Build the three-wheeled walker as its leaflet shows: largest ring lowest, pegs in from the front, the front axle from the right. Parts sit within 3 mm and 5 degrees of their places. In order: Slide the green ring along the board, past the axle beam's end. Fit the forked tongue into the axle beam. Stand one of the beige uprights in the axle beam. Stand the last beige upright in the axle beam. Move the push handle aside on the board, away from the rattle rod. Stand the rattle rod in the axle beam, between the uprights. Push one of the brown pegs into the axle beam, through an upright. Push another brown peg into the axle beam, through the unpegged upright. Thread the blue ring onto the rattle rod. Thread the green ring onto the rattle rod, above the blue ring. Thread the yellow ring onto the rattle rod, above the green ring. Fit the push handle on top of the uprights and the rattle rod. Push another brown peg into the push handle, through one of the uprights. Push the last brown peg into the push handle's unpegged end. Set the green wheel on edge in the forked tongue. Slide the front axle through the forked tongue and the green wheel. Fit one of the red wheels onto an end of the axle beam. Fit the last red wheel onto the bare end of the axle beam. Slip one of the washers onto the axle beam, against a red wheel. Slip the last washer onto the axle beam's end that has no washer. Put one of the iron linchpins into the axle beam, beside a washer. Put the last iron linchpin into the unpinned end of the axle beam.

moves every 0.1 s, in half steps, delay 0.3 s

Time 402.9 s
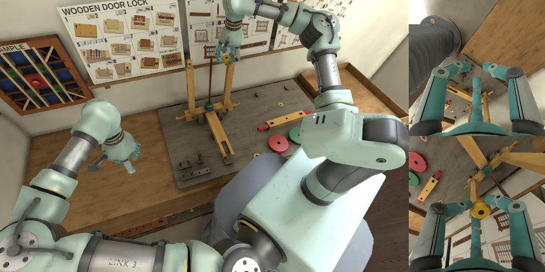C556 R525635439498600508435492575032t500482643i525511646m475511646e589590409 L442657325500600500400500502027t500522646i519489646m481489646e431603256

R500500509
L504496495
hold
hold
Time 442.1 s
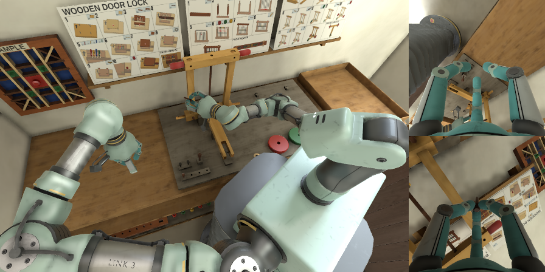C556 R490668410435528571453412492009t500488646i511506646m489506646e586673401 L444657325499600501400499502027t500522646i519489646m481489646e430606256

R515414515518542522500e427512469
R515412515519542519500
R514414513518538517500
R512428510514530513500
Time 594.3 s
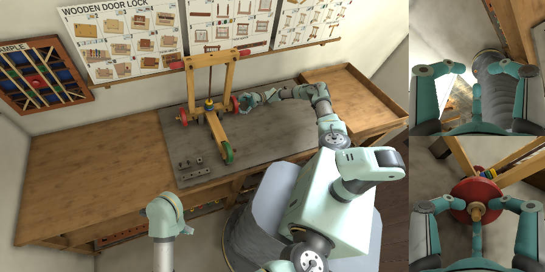C556 R554726457405501470473450582045t500470632i527516633m474515633e649682434 L478701283500600499475501597044t500530633i526485633m474485633e489663217

R525444505t500477510i521512508m479512508
R512464501t500473505i522513502m478513502
R504484498t500472501i524514500m476514500
Rt500478501i520511500m480511500
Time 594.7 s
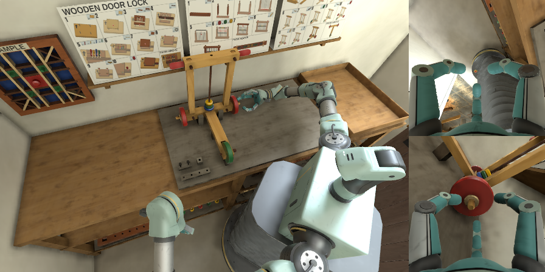C556 R562720460405501470473450582083t500452645i543525646m457525646e655679433 L478701283499600499475501597044t500530633i526485633m474485633e489663217

Rt500487500
Rt500493500m495503500
Rt500496499
hold
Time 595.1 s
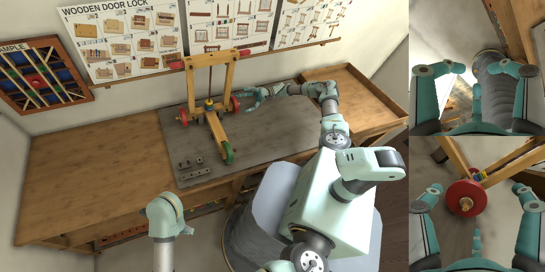C556 R562719460405501470473450582142t500422647i570541647m430540647e656678433 L478701283500600499475501597044t500530633i526485633m474485633e489663217

hold
hold
hold
hold
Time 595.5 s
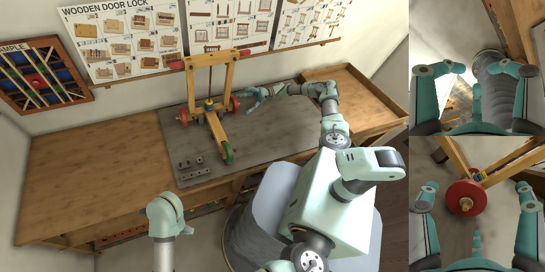C556 R562719460405501470473450582142t500418646i571541647m429541647e656678433 L478701283500600499475501597044t500530633i526485633m474485633e489663217

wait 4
R503492494503496501500t500504500i497498500m503498500
R507486487506490503500t500512500i490494500m511494500
R512476480514480506500t500512500
R516466471518472509500t500510500i492495499m508495499
R520460465523466510500t500507500i492495499m508495499
R521456459526462511500t500505500i491495500m509495500
R520456456529460512500t500505500i490495500m510494500
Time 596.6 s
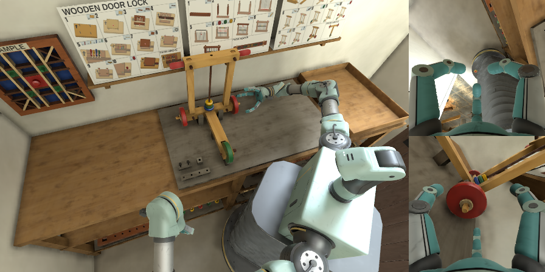C556 R563717458407501464469446578125t500430647i561535647m439535647e656678433 L478701283500600499475501597044t500530633i526485633m474485633e489663217

R517456455530460514500t500506500i490494500m510494500
R513458452530460514500t500507500i490495500m510494500
R511458451530460514500t500508500i490494500m510494500
R505460450530460514500t500508500i490494500m510494500
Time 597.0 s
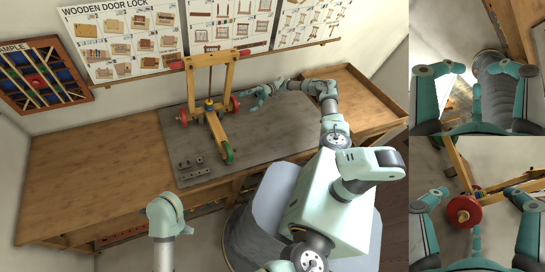C556 R567711452416502446458433562103t500437647i550529647m450529647e654676434 L478701283500600499475501597044t500530633i526485633m474485633e489663217

R502462449532462513500t500508500i490494500m510494500
R497464447533462514500t500508500i489494500m511494500
R493466445533464514500t500511500i489494500m511494500
R488468443533464514500t500512500i489494500m511494500
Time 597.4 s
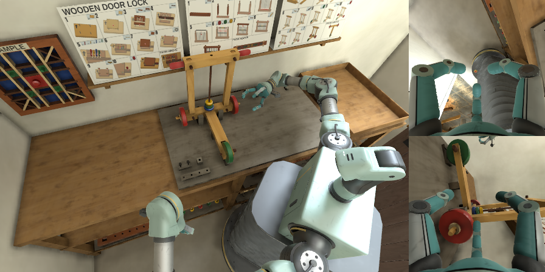C556 R569705444429507430453422540077t500447647i538522647m462522647e652675434 L478701283500600499475501597044t500530633i526485633m474485633e489663217

R485470442533464514500t500512500i489494500m511494500
R483474441535464515500t500513500i490494500m510494500
R477476440535466515500t500513500i495497500m505497500
R474478437537466514500t500513500i496498500m504498500
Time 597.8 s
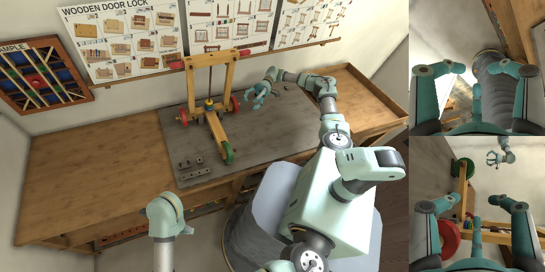C556 R568700435444515419454413516049t500461647i525515647m475514647e650673435 L478701283500600499475501597044t500530633i526485633m474485633e489663217

R469480437537468514500t500503499i494496498m506497498
R464482435537468514500t500510495i484491492m516491492e462478509
R461486435539470513500t500503499i497498499m503498499e458478511
R456488433539470513500t500509497i493496496m507496496e449474506
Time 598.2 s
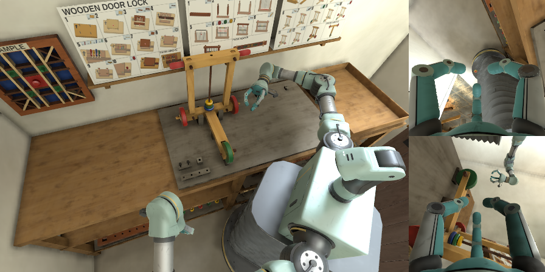C556 R565697425458528414460409490026t500477647i517510647m483510647e646671436 L478701283500600499475501597044t500530633i526485633m474485633e489663217

R453490432539470513500t500498503i508505504m492505504
R446492431539470513500t500498502
R443496431541472513500
R438500429541474513500
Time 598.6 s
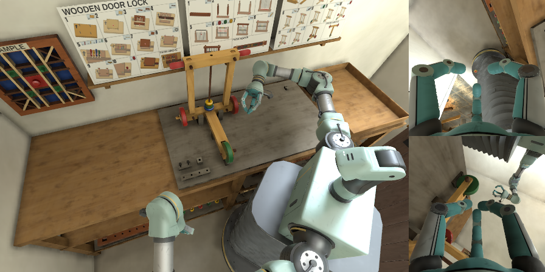C556 R558696415470543415471411465007t500484644i508505643m492505643e640667437 L478701282500600499475501597044t500530633i526485633m474485633e489663217

R433504429542474512500
R428506427542474512500m499500500
R423510427544474511500
R418514426544476511500
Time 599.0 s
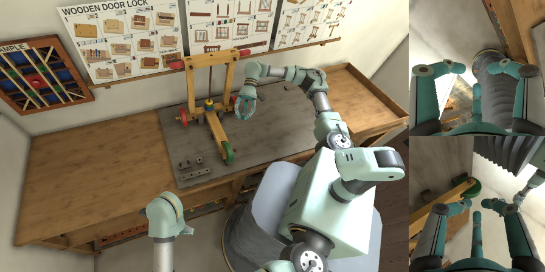C556 R549696405480560422485420442021t500481646i516509647m484509647e629663438 L478701282500600499475501597044t500530633i526485633m474485633e489663217

R413518426543476509500
R409522426545476508500
R404526426544476506500
R400530426546478505500e356458445
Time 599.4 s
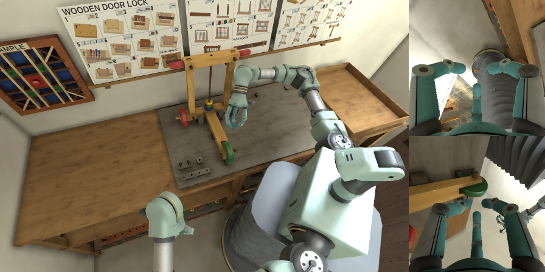C556 R537699394486576437499436423022t500481646i516510647m484509647e613659436 L478701282500600499475501597044t500530633i526485633m474485633e489663217

R395534426545478503500
R391538426546480501500
R387542428546480501500
R384546430546480498500
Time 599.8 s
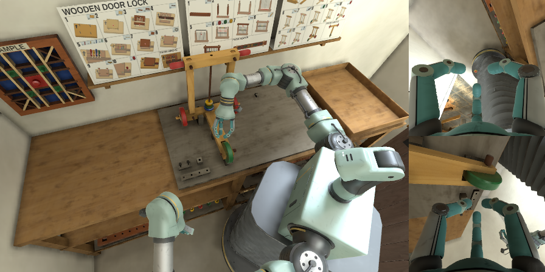C556 R521704383491589455511456411022t500481646i516510647m484509647e591652429 L478701282500600499475501597044t500530633i526485633m474485633e489663217

R384548435544480497500
R391546440540482495500
R404542447536484495500
R428532459528488497500
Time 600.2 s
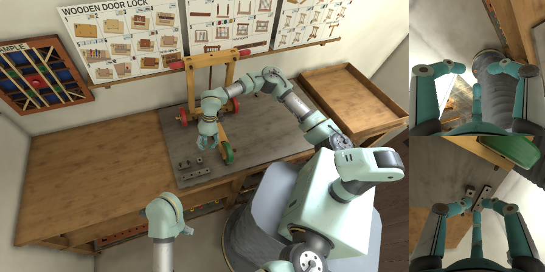C556 R503712372496597478522479405022t500481646i516510647m484509647e567648412 L478701282500600499475501597044t500530633i526485633m474485633e489663217

R452522473520492499500
R475510486512496501500
R491504496
hold
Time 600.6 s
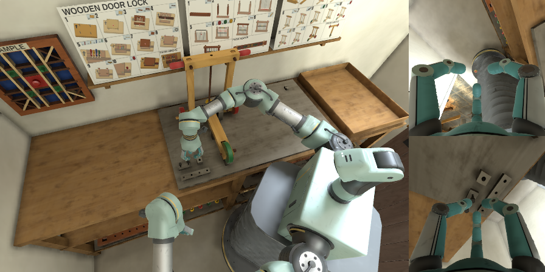C556 R487719364500600497530497405022t500481646i516510647m484509647e551649393 L477701282500600499475501597044t500530633i526485633m474485633e489663217

hold
hold
hold
hold
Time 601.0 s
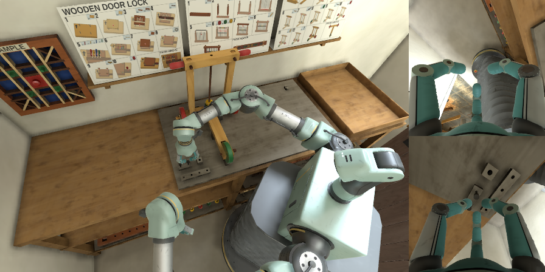C556 R485720363500600500531500405022t500481646i516510647m484509647e550649390 L478701282500600499475501597044t500530633i526485633m474485633e489663217

R505498502
hold
R506498503
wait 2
R503498501
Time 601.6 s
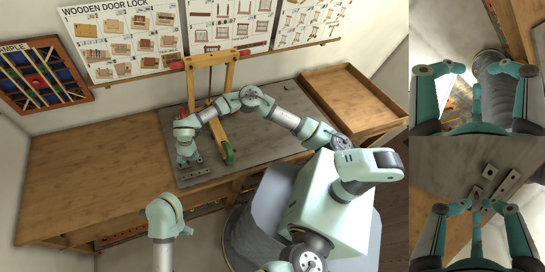C556 R485720363500600500531500405022t500481646i516510647m484509647e550649391 L478701282500600499475501597044t500530633i526485633m474485633e489663217

hold
R503500501
R504514503
R504530503
R505546504
R505552502
